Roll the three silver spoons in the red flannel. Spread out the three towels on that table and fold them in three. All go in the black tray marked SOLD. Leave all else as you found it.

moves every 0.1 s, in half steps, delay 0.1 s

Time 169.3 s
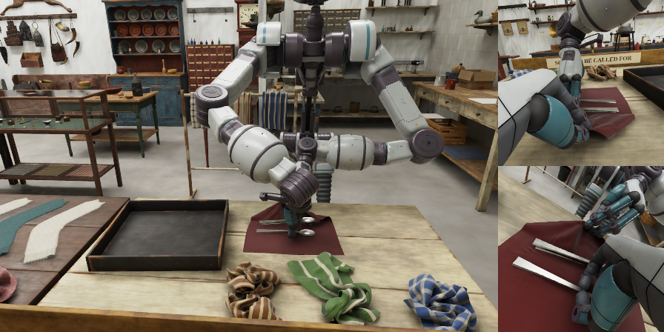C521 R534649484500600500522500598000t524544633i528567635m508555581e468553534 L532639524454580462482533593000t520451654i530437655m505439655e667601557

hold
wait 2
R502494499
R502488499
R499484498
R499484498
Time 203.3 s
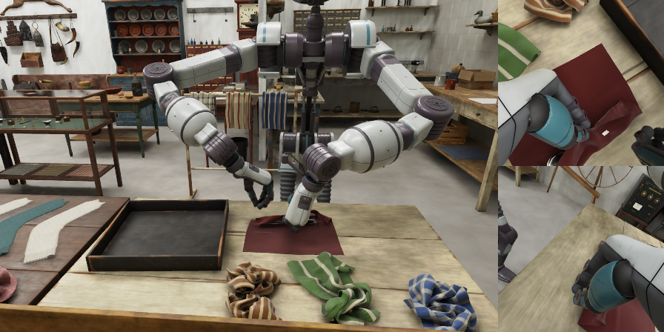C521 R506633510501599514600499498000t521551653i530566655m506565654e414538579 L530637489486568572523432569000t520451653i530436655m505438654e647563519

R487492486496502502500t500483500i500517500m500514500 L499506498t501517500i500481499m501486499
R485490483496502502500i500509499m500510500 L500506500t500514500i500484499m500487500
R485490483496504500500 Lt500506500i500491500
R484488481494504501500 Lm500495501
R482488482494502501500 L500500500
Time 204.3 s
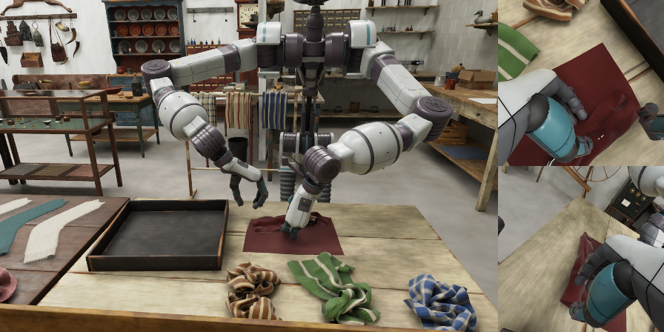C521 R497627501501600505600500493030t521533653i530583655m505583655e411535582 L530639489486568572523431569031t521468653i530416654m506417654e646564519

R485490483495504503500e496486502
R486490485
R488492488496502500500
R489492487
R490494489498502501500
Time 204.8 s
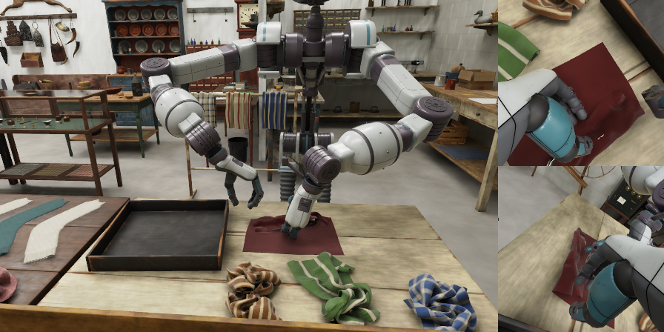C521 R493625496500600502600500490030t521533653i530583655m505583655e410533583 L530639489486568572523431569031t521468653i530416654m506417654e646564519

hold
hold
R500500500
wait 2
R500500496 L500496496499500498500
R503500492 L500490491496500497500
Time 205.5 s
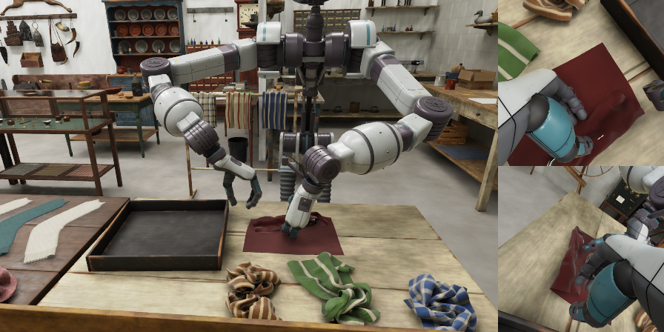C521 R492624495500600501599501489030t521533653i530583655m505583655e410533583 L530639489486568572523431569031t521468653i530416654m506417654e646564519

R504500489 L502484486494500496500
R505502487 L503484483491500495500
R504502485 L503482483489500496500
R506502484 L502482486489502496500
R506502484 L504482489490502498500
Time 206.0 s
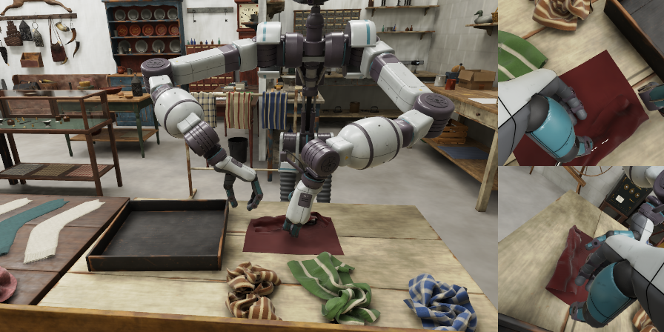C521 R493624492500600501599501489030t521533653i530583655m505583655e412534580 L530635485489573568521435573031t521468653i530416654m506417654e646560518

R505502482 L504484494490500498500
R506502481 L507486497488502499500
R506502481 L511488499489504501500
R506502479 L519488502487508502500e528484502
R506502479 L522490505486512503500
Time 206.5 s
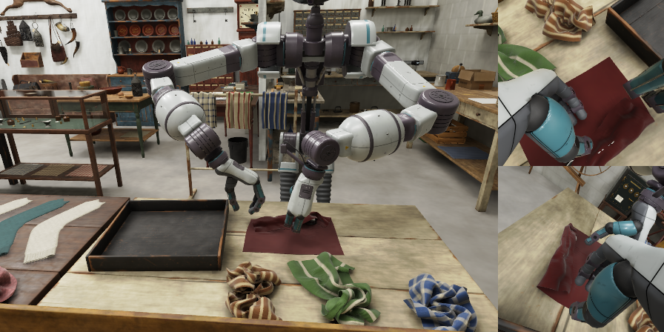C521 R494624487500600501599500489030t521533653i530583655m505583655e414535576 L532631483491579561522442579031t521468653i530416654m506417654e649557517

R507500479 L524488504486516503500
R507504479e511498481 L529490506485518501500
R507502479 L532488507483520502500
R505502478 L535490508483522502500
R506502479 L537490508483524502500
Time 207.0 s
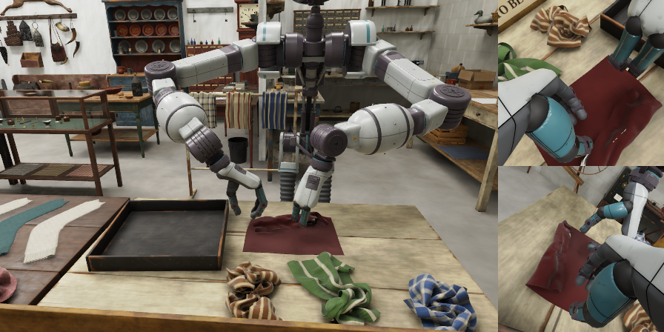C521 R496625481500600501599500489030t521533653i530583655m505583655e418536571 L540628484497588548535456582031t521468653i530416654m506417654e659554519

R506502479 L537490508483524502500
R507500479 L537490508482524500500e545482514
R508502480 L537492508482526500500e544480517
R504502480 L537492508483526502500e545484518
R505502482 L537492508485526501500
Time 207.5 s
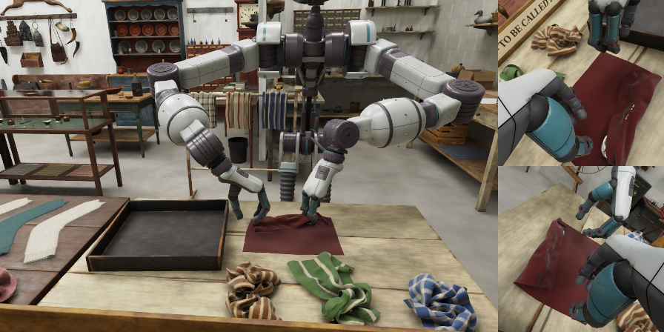C521 R497626475500600501599501489030t521533653i530583655m505583655e421537567 L550626485506595532555470578031t521468653i530416654m506417654e671550523

R506504486 L537496508485524501500
R506500484 L534492506485522501500
R502500486 L530494508487520502500
R503502488 L528496507489518501500
R504502489 L523496507491514500500
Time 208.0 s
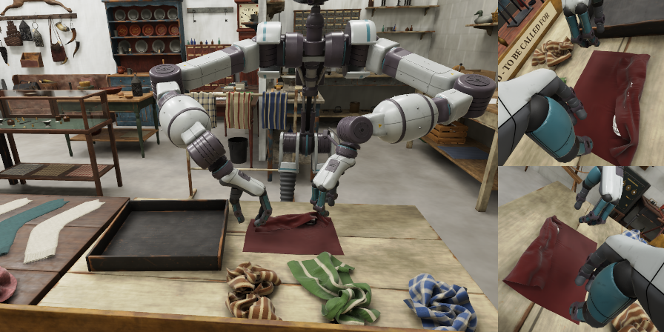C521 R498626471500600501599501489030t521533653i530583655m505583655e424538563 L559625486510598517570481569031t521468653i530416654m506417654e683547528

R503502492 L518496505491512500500
R500502496 L512498501
hold
R500500500 L498500501
hold
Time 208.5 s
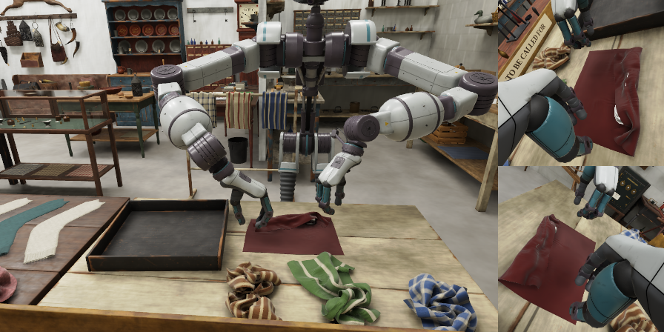C521 R499626469500600501599501489030t521533653i530583655m505583655e425538562 L564624487511599508577486562031t521468653i530416654m506417654e687546531

hold
R501502497 L500502491499508503500
R502506495 L498504483499516503500
R503508492500498500500 L499506476499520503500
R503510492 L497508470498524505500e494488492
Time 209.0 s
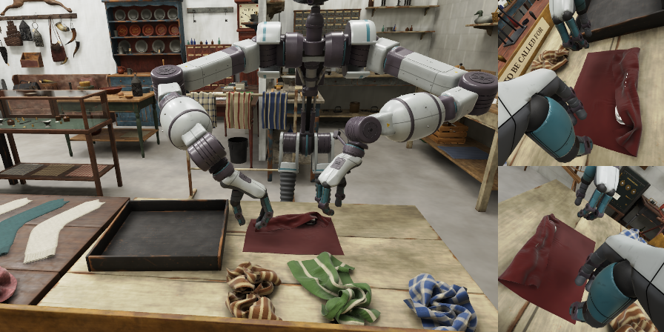C521 R499627469499600501599501489030t521533653i530583655m505583655e426539562 L564624485510599508580487558031t521468653i530416654m506417654e687545531

R503510492 L498510468498528505500
R502510490 L497508466498532505500
R504510489499498498500 L498508463499532507500
R504512489 L499510461499532507500
R502514490498498501500e510500488 L497510462498534505500
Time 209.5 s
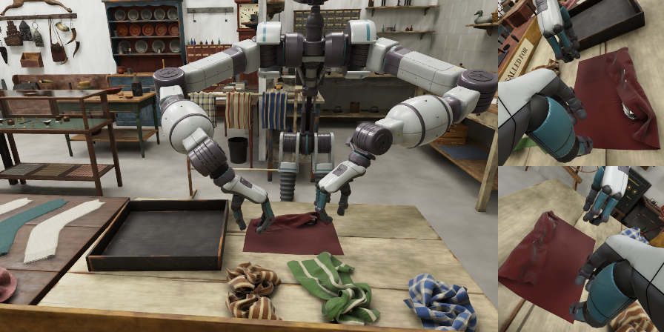C521 R500629466500600501600500491030t521533653i530583655m505583655e428541559 L563626476507600504594492534031t521468653i530416654m506417654e684544528

R504512489 L494510461498534505500
R504510489500498500500 L495510462498530505500
R503514492 L498514468498528505500
R501514493 L499514470498524505500
R502514495 L497512475497520504500
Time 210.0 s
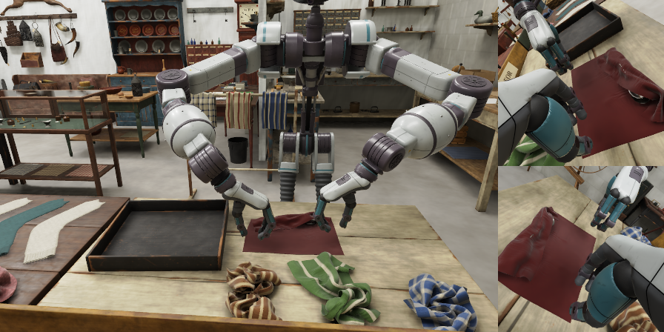C521 R501633463500600500600500492030t521533653i530583655m505583655e431542557 L561629466502600501600498506031t521468653i530416654m506417654e677548525

R500514496 L498512481498516501500
R501514497 L497514486500510500500
R500514500 L499516489500504500500
R500514500 L500520491e492504497
R500514500 L499522494e492504497
